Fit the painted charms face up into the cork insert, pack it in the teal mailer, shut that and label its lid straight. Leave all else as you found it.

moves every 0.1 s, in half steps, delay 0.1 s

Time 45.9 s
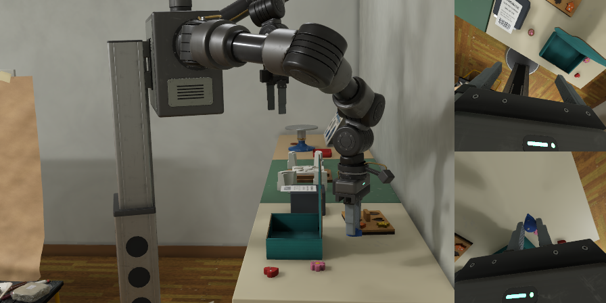C510 R573610576499600500452500412025e547507533 L535549673500600500519500402110e545453728

R530514641500480498500
R527514649500480498500e592524615
R525514650500480500500e587520629
R523512650500482500500e576520633
R523512650500482500500e564522637
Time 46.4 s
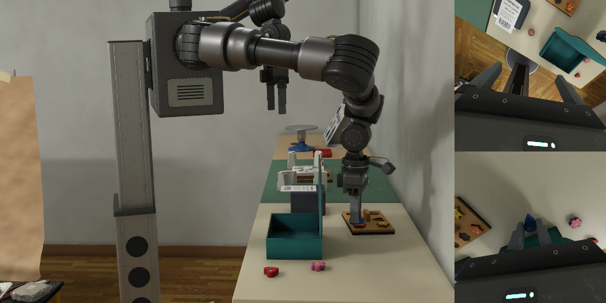C510 R580614611500600499467499406025e568513561 L535549673500600500519500402110e545453728

R522514652500480500500e553520639
R525514648500480500500e542516643
R525514650500480498500
R525514650500482498500
R525514650500482498500
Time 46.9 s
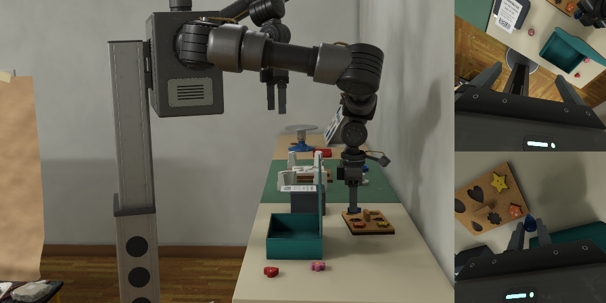C510 R586617647500600499482499402025e578517595 L535549673500600500519500402110e545453728

R525514648500480500500
R522514640502482500500
R519512623502484498500
R515516588500488498500
R508524548
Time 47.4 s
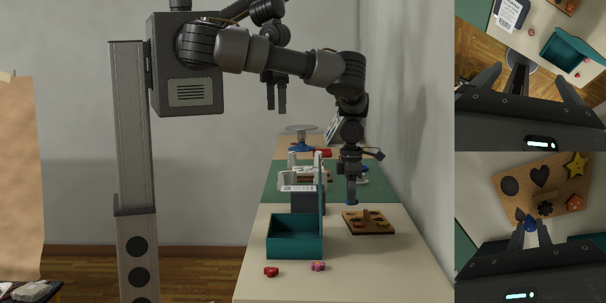C510 R591621677500600499496499400025e575521627 L535549673500600500519500402110e545453728

R504524515
hold
hold
R500500498
hold
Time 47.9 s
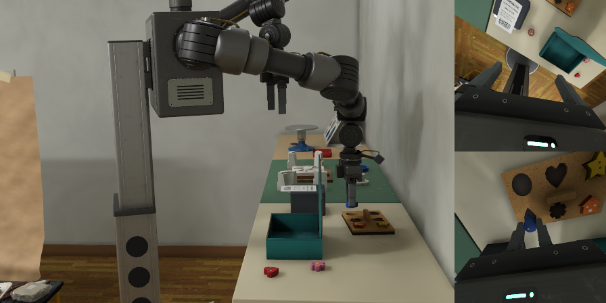C510 R592624679500600499497499400025e573523631 L535549673500600500518500402110e545453728

hold
R502512498
R503522496
R503526496
R500522500
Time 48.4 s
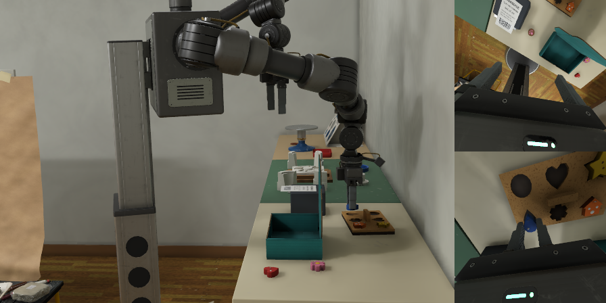C510 R592627679500600499497499400025e573526631 L535549673500600500519500402110e545453728

R500516502
R500512502
R500508500
R500508498
R500508498
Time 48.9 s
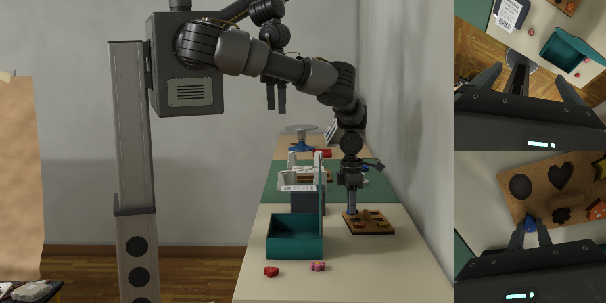C510 R592630679500600499497499400025e572528632 L535549673500600500519500402110e545453728

R500508500
hold
hold
R500500500500500500513
hold
hold
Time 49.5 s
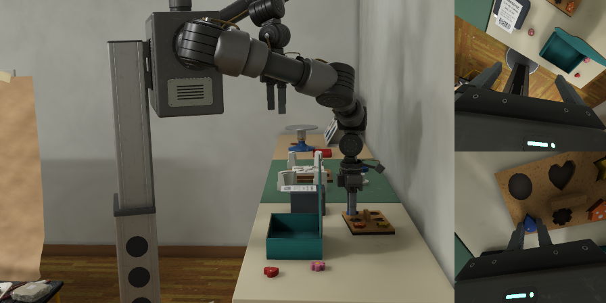C510 R592631679500600499497499400025e571528633 L535549673500600500519500402110e545453728

hold
R500494500
R498468498
R500442490
R496438455500496498500e532448432
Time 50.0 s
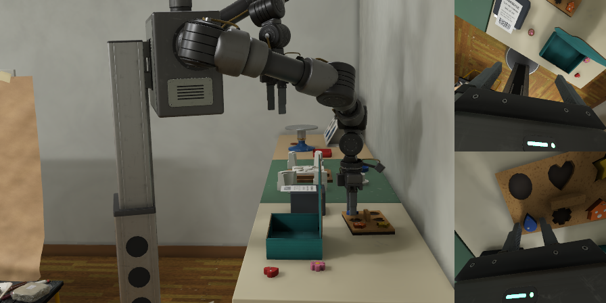C510 R592627679500600499497499400038e573525630 L535549673500600500519500402110e545453728

R492454415500494498500e532456396
R489476376501492496500e529468369
R488490360501492496500e517478355
R487500352500492498500e505486353
R487500352500492498500e495486355
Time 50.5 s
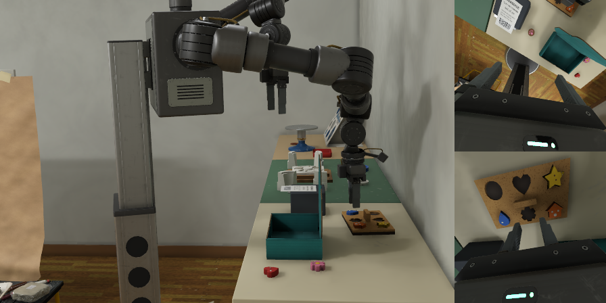C510 R590620655503600500502500400038e578517601 L535549673500600500519500402110e545453728

R487500354501492496500e484484357
R487500354501492496500e474480357
R485500351501492496500
R487500352501492496500
R487500352501492496500
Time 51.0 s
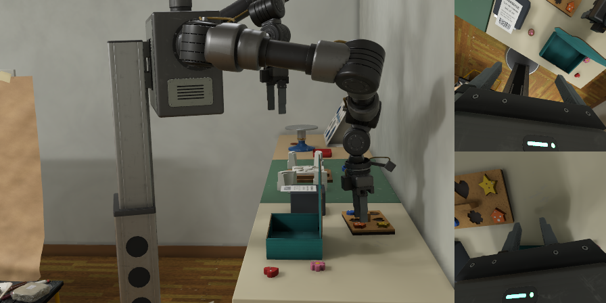C510 R587619620506600501509500400038e571514567 L535549673500600500519500402110e545453728

R487500354501492496500
R487498354501492496500e429478384
R486498356499492496500
R482500361501492496500
R474500370501492496500e403498402
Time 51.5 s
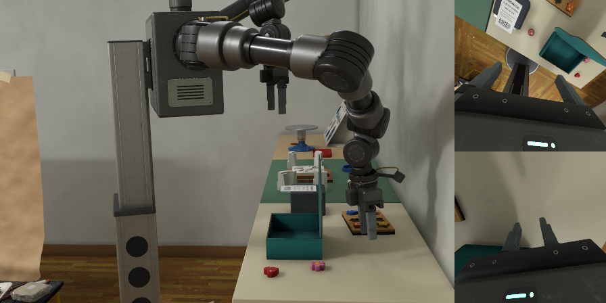C510 R583619585510600502515500401038e554509540 L535549673500600500519500402110e545453728

R456500391501492496500
R435500418501492496500
R406500455501490496500
R383498484501492496500
R365498505501492496500
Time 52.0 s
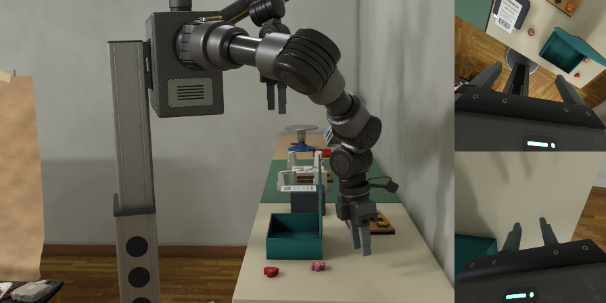C510 R568620565513599504523501403038e532509523 L535549672500600500519500402110e545453728

R358500514501492496500
R357500518501492496500
R369500520501492496500
R406500524503492496500
R454500531503492496500
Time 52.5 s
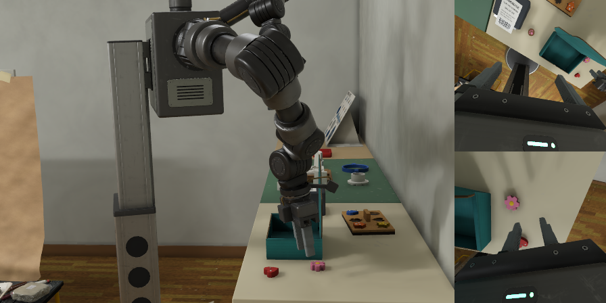C510 R536619568516599505529500404038e516509516 L535549673500600500519500402110e545453728

R523500541503492496500e526520513
R573500545503490496500e558522528
R596504543e571522535
R590508534500494498500
R555518522
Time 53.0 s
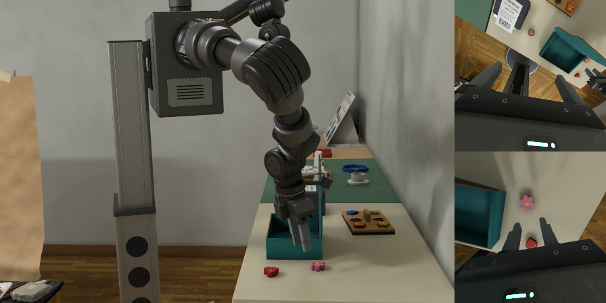C510 R546620578518598508535501406038e527514521 L536549673500600500519500402110e545453728

R523526510
R502520502
hold
hold
R500500500
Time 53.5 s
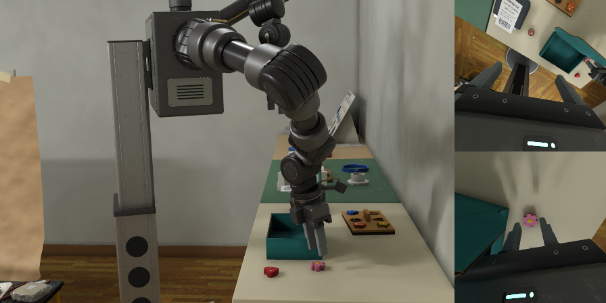C510 R551624579518598507536500407038e531516523 L535549673500600500518500402110e545453728

hold
hold
hold
R498500500500500500516
hold
R500500500
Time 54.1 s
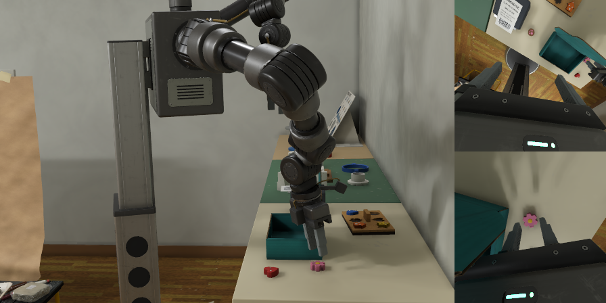C510 R551624579518598507536500407050e531516523 L535549673500600500519500402110e545453728

hold
R500510500
R500530502
R500544502
R500546502
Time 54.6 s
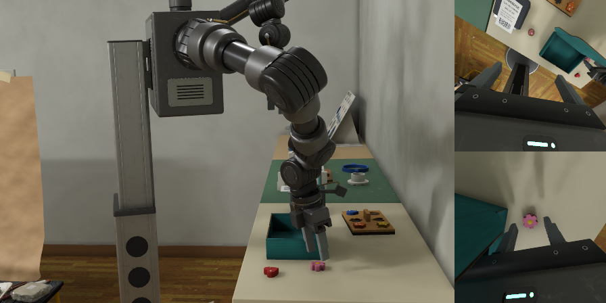C510 R551629580518598507536500407054e532519525 L535549673500600500519500402110e545453728

R500532500
R500516500
hold
hold
hold
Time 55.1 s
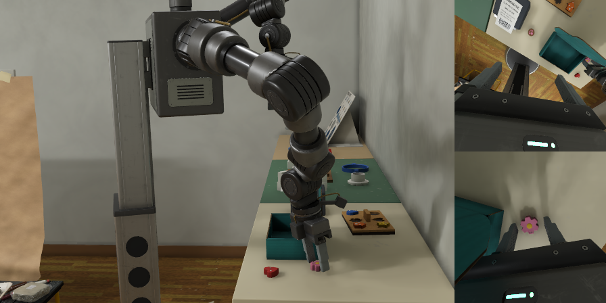C510 R551633580518598508536500407054e533522526 L535549673500600500519500402110e545453728

R500500500500500500460
R500500500500500500460
R500500500500500500460
R500498502500500500464
R500494502
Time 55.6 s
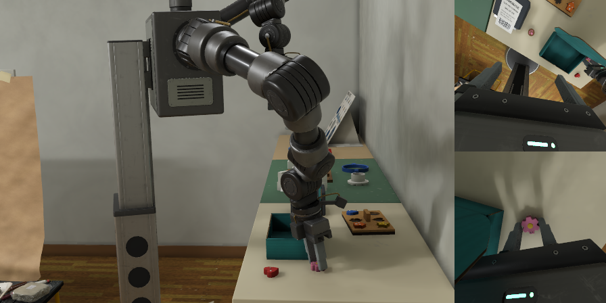C510 R551633579518598508536500407035e533522526 L535549673500600500519500402110e545453728

R498468500
R495440495
R477424478500502500500
R456428460498504500500
R443436443500506500500
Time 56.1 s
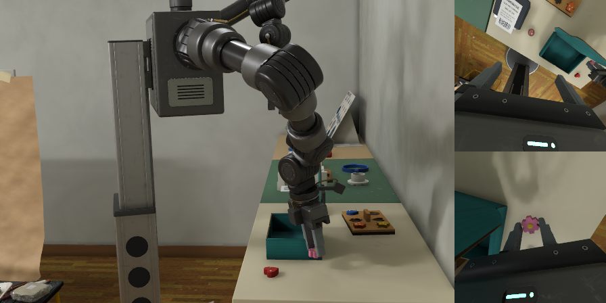C510 R547620576519598507535500406035e525514520 L536549673500600500519500402110e545453728

R440444437500508500500
R456454440500508500500
R481462448500508500500
R516470456500506500500
R547478465500508500500
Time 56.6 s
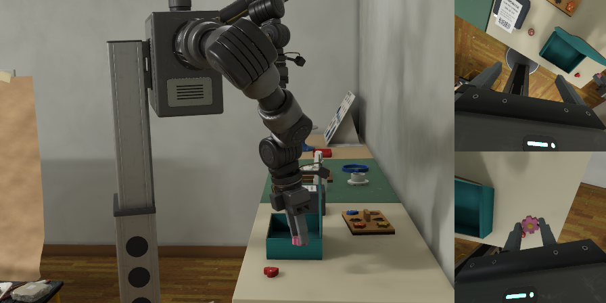C510 R539610563519598506530500404035e505503512 L535549673500600500519500402110e545453728

R575488475500508500500
R596496482498508500500
R605500492498506500500
R601500501498508500500
R588502519500508500500
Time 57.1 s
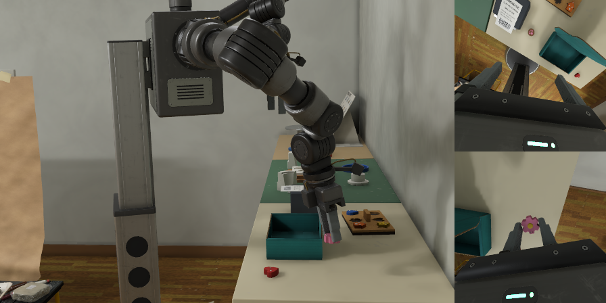C510 R560608559519598505524500403035e515505515 L535549673500600500519500402110e545453728

R575504535500508500500e578514532
R559506555500506500500
R549506571498506498500
R535508589498508500500
R527510602500508500500
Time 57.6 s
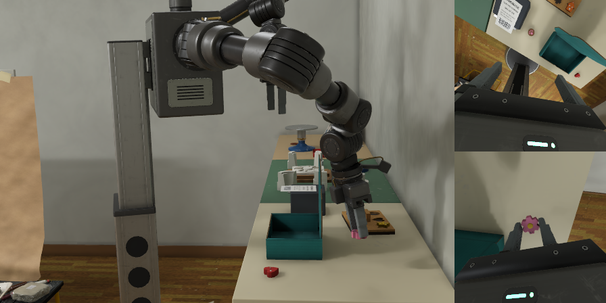C510 R575610572520598503518500402035e534510524 L535549673500600500519500402110e545453728

R520512609500508500500
R517512611500506500500
R519512613500506500500
R519510611500506500500e585522596
R519512611500508500500e580518599
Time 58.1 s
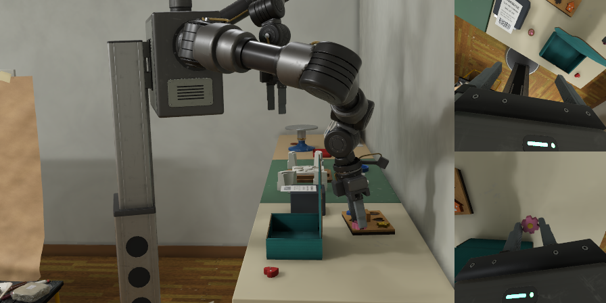C510 R580613598520598502512500401035e555516543 L535549673500600500519500402110e545453728

R520510609500508500500
R520510609500508500500
R520510609500506500500
R519512611500506500500
R517512611500508500500
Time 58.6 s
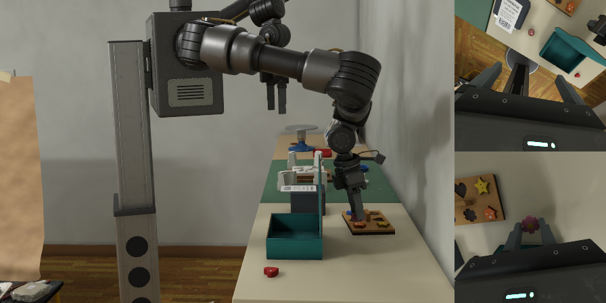C510 R585616624520598501506500400035e570521568 L535549673500600500519500402110e545453728

R518512609500508500500
R519510611500508500500
R520510609500506500500e520508617
R518510609500506500500
R519510601500506498500
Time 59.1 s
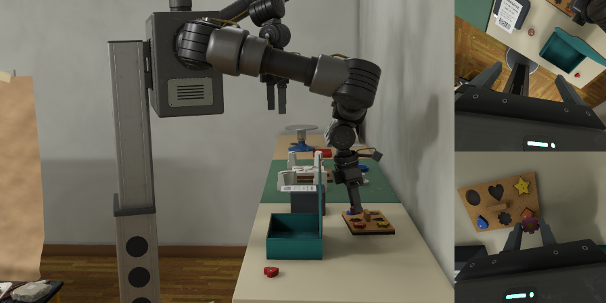C510 R590618650520598499500499400035e576525596 L535549673500600500519500402110e545453728

R515512590500506498500
R510520557
R503526527500502500500
R501520504
hold
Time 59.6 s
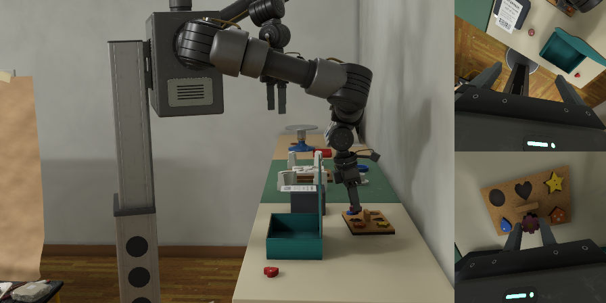C510 R592623663520598499497499400035e576528609 L535549673500600500519500402110e545453728

hold
R500500500
hold
hold
hold
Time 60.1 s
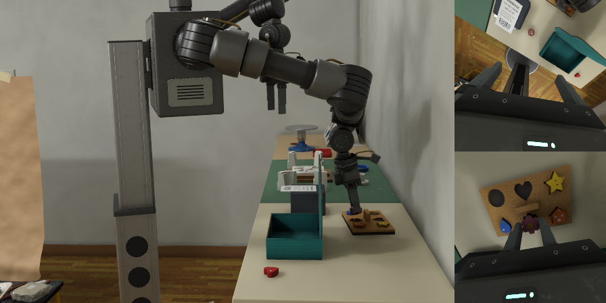C510 R592623663520598499497499400035e576529609 L535549673500600500519500402110e545453728

hold
R500512502
R500522502
R500528502
R500522500
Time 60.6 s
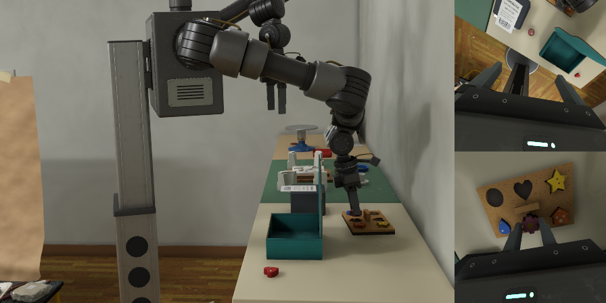C510 R592627663520598499497499400035e575531610 L535549673500600500519500402110e545453728

R500516500
R500512500
R500508500
R500508500
R500506500
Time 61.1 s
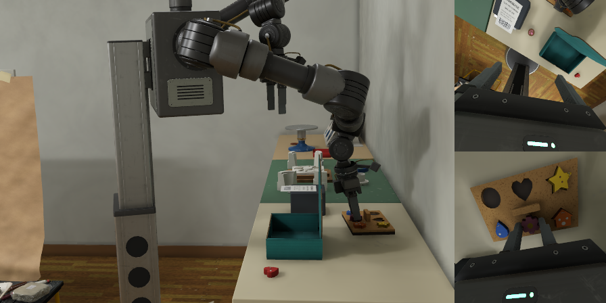C510 R592630663520598499497500400035e574532610 L535549673500600500519500402110e545453728

R498508500
hold
hold
R500500500
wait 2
R500500500500500500513
hold
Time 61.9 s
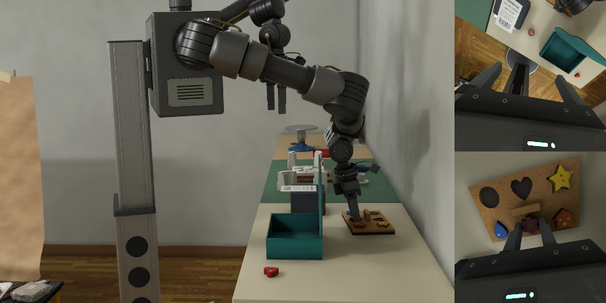C510 R592631663520598499497500400035e574533610 L535549673500600500519500402110e545453728

hold
hold
R500482500
R500454498
R498434475498510500500
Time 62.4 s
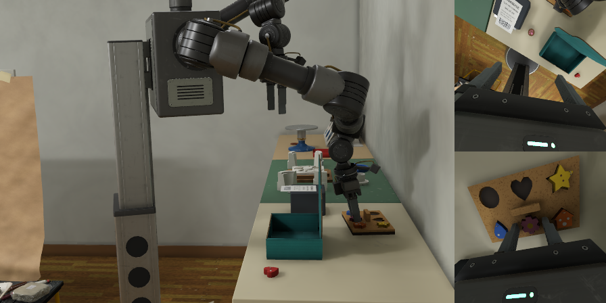C510 R592629663520598499497500400048e575531610 L535549673500600500519500402110e545453728

R493438438496526501500e518450456
R489454397493542503500e519436447
R486470368493554505500e514440431
R485480353491562507500e509442424
R481486351491564507500e500458417
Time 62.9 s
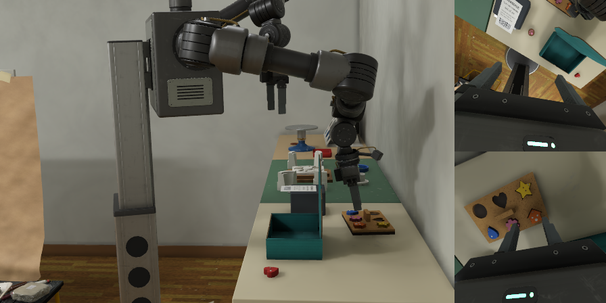C510 R590617643517598490469496405048e578518596 L535549673500600500519500402110e545453728

R483486351489564506500e496454416
R481486351489564506500e489462411
R481484351491564505500
R479484352493564505500
R481484355493562503500
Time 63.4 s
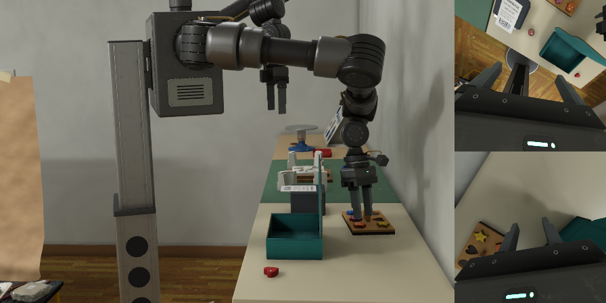C510 R585614608504597477426488434048e574511573 L535549673500600500519500402110e545453728

R482484357496562501500
R482484357496562501500e447484395
R482484357496564501500e442478399
R477486366496564499500
R466488380496562499500
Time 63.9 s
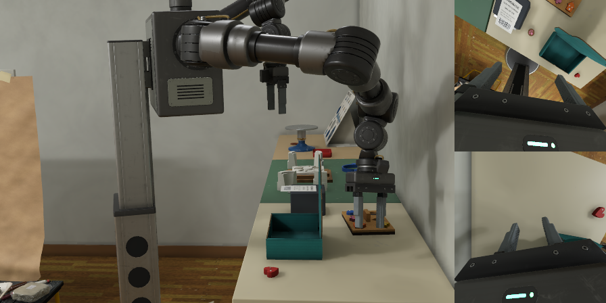C510 R581610574490596476403485480048e561507548 L535549673500600500519500402110e545454728

R448486402496564499500
R427490429496562497500
R402494459497562495500
R380498487497562493500e429498439
R367498507497562493500
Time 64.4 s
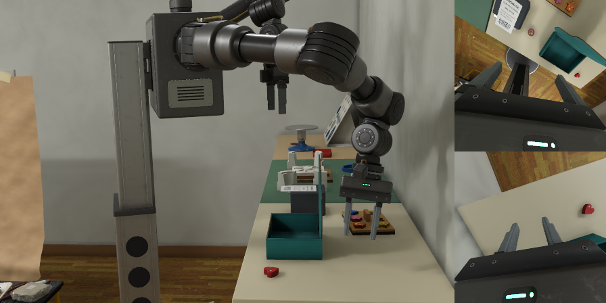C510 R564608556481596481406488531048e544506531 L535549673500600500519500402110e545454728

R359498518497564493500
R357500520497564493500
R356502524497564493500
R375514531497562493500
R402534548497562493500
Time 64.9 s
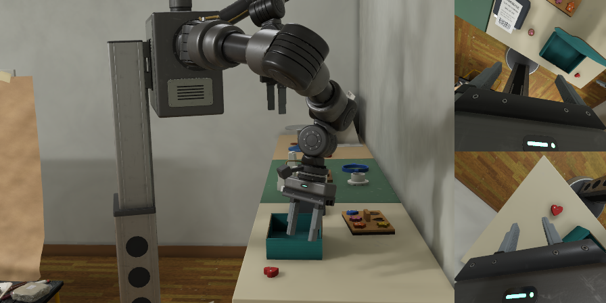C510 R531608560480597488433495574048e528508521 L535549673500600500519500402110e545453728

R441552559497558493500
R477562563497548493500
R498560548499532496500
R503552527
R501532508500506498500
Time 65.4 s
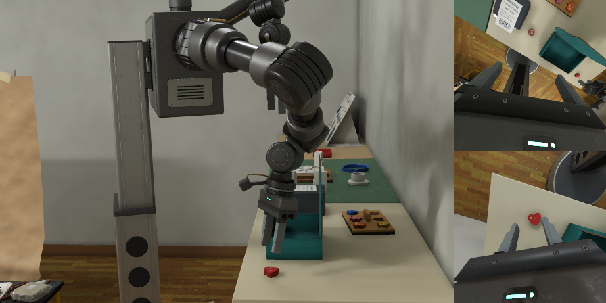C510 R522620572481598493466500594048e536518527 L536549673500600500519500402110e545453728

R498516502
hold
hold
hold
hold
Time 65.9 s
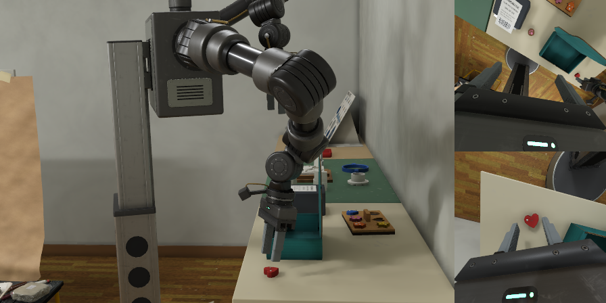C510 R521624573482598493467500594048e536519527 L535549673500600500518500402110e545453728

hold
hold
R498520502500498502507
R498540502500496502500
R498550502
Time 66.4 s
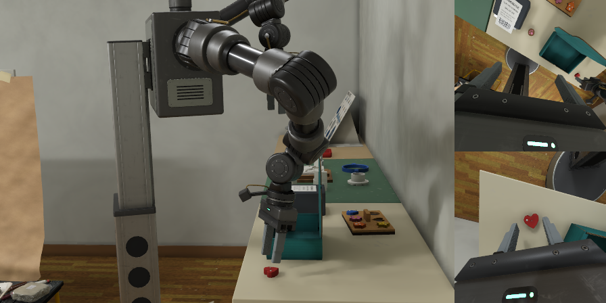C510 R521627573481598493466500594055e537521528 L535549673500600500519500402110e545453728

R500540500
R500524502
R500510500
hold
hold
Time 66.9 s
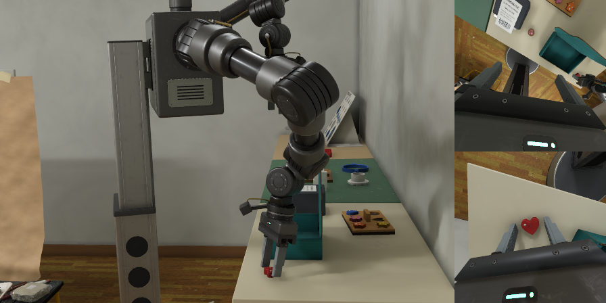C510 R521633573481598493465500594055e538525530 L535549673500600500519500402110e545453728

hold
R500500500500500500460
R500500500500500500460
R500498500500500500460
R500498502500500500461
hold
